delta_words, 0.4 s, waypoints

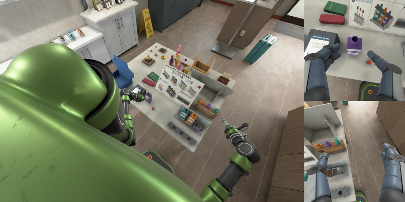R 521 701 227, 57 64 51, 66 0 -75, 126, tips 0 -75 146, 12 74 147, -12 74 147. L -58 849 562, 40 71 58, 82 0 -57, 65, tips 0 41 145, 12 -41 146, -12 -41 147. Base. Camera 1008, 0 86 51, 100 0 0

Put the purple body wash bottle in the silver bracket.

R right 0 L right 20 down 43 away 28 tipaway 0 open 1t500501500i500499500m500500500 B500500500
